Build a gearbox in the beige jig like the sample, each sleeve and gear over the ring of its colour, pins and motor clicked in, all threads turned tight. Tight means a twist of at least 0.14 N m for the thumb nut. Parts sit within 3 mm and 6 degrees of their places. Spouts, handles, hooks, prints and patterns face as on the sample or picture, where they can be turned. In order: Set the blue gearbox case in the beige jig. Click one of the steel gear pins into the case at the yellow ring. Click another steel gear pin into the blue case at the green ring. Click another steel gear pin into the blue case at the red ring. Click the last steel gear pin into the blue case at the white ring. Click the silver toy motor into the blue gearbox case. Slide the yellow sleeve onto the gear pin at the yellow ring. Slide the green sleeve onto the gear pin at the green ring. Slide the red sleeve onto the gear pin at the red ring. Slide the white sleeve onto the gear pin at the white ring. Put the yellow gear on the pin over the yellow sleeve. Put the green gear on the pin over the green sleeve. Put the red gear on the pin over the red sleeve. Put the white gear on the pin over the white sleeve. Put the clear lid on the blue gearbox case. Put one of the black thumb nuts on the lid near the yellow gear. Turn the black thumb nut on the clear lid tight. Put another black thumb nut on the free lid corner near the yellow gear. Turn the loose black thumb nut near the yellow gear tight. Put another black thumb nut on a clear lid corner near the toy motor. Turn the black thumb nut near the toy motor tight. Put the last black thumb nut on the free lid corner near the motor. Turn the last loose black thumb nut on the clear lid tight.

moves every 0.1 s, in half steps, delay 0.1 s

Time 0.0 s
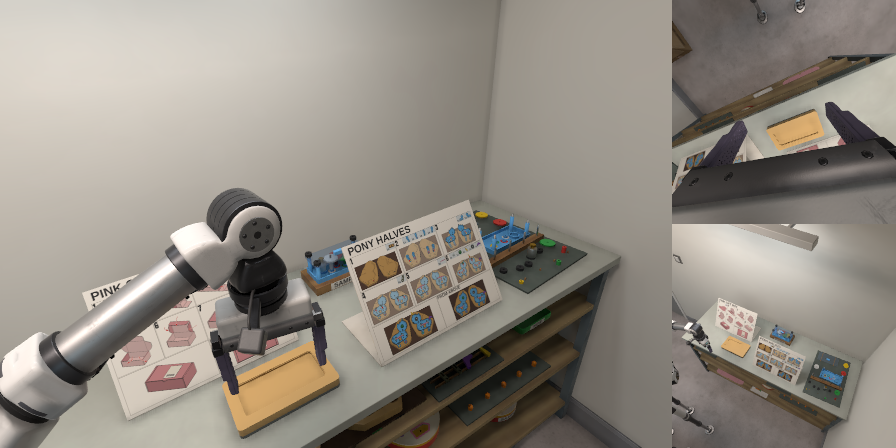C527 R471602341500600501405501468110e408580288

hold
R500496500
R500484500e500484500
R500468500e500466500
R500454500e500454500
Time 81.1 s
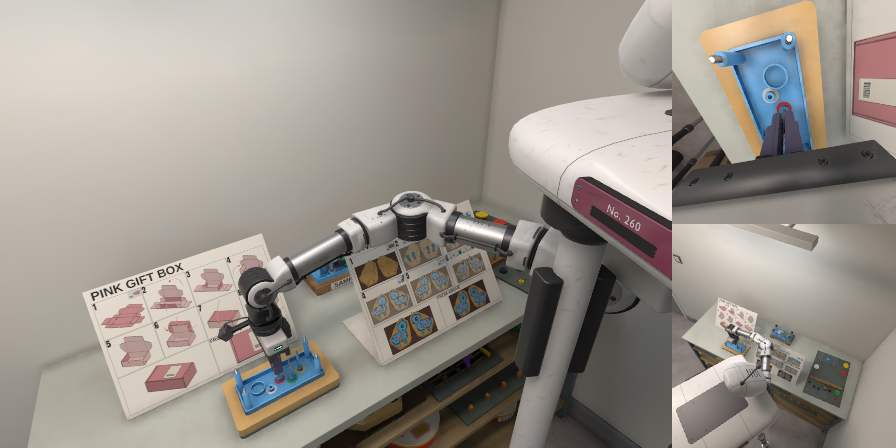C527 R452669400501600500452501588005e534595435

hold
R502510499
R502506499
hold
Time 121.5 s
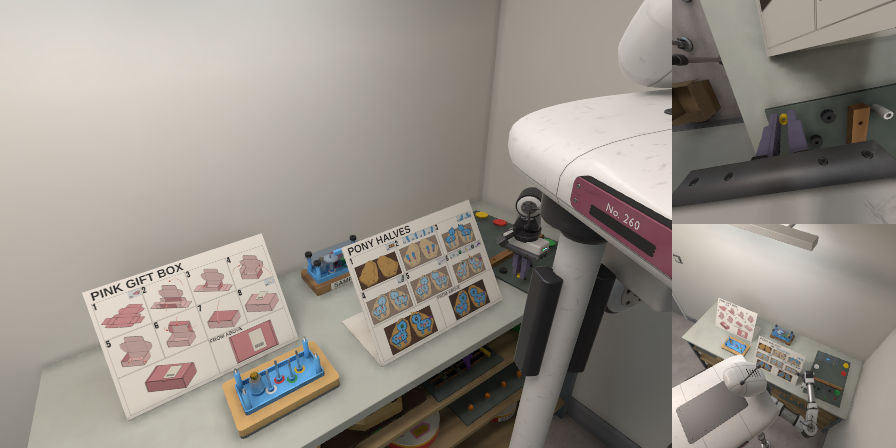C527 R615668469500600499445501584012e689607418

R417460438
R415462438
R414464441
R411466445499502503500e450488576
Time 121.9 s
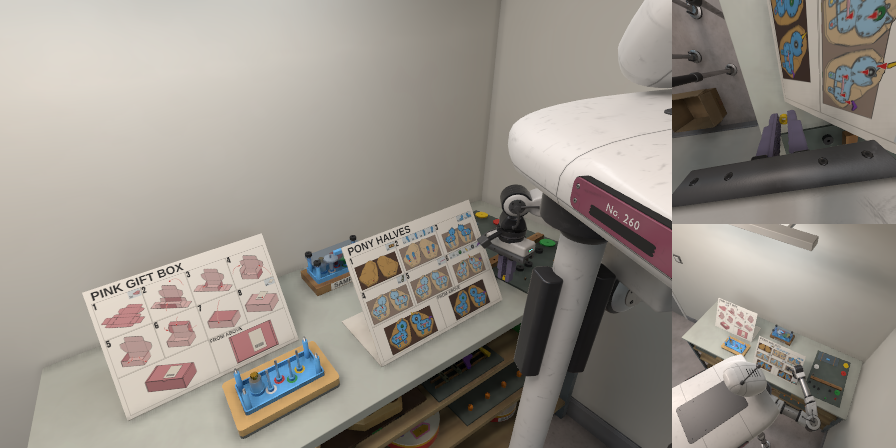C527 R598659457500600499446501584012e682603430

R409468445e436488584
R407472446
R404474450500502500500
R403478452
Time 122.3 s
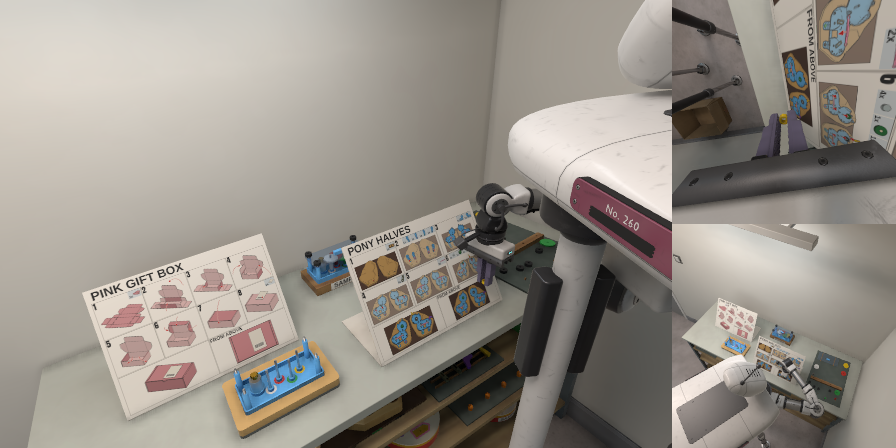C527 R579653445500600499447501585012e666599449

R402478453
R402480453
R400480456499502503500
R399484456
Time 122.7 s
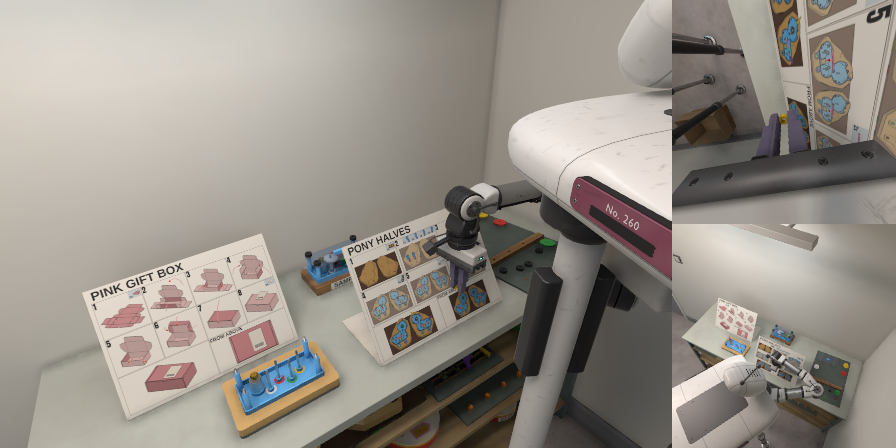C527 R559648435501600499448501585012e641593464

R398486459e369482539
R398488459e364488528
R397488462500502500500
R397488462
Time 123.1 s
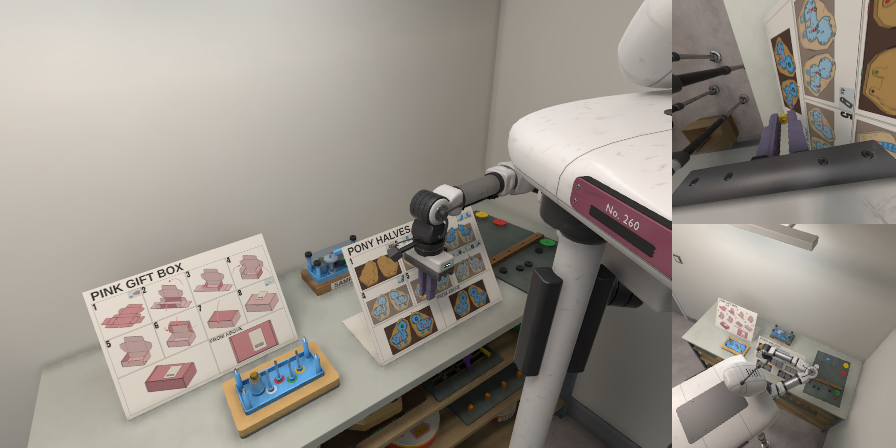C527 R537645427501600499449502586012e613589470

R397488462
R397490462
R395492462499502503500
R396492464
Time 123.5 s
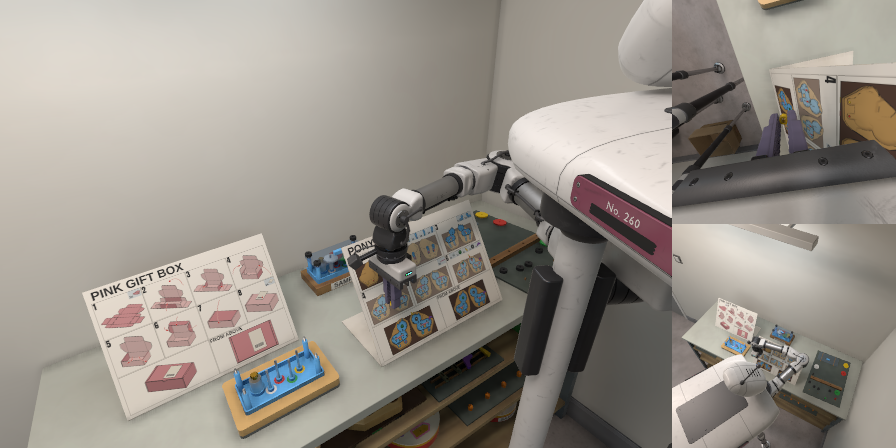C527 R515643419501600499450502586012e588586468

R394494465
R393498468500502500500
R393502469
R394508476e409512454
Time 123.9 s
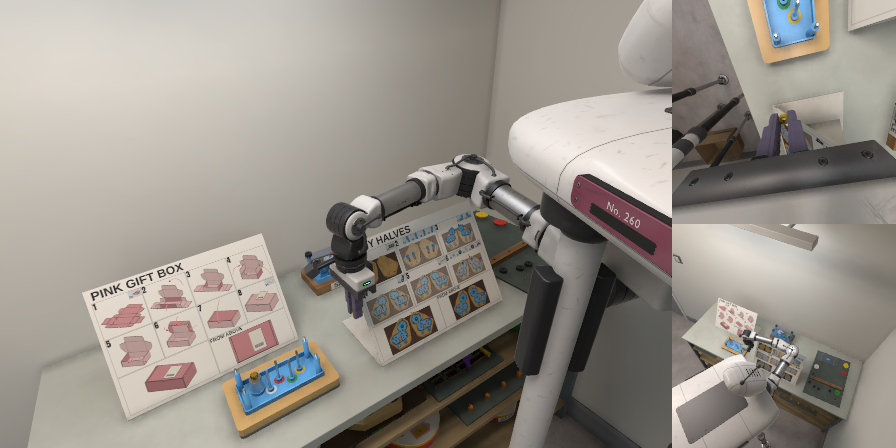C527 R493642412501600498451502587012e566585460

R394516480e417520453
R394530487501502502500
R402542490
R430548493
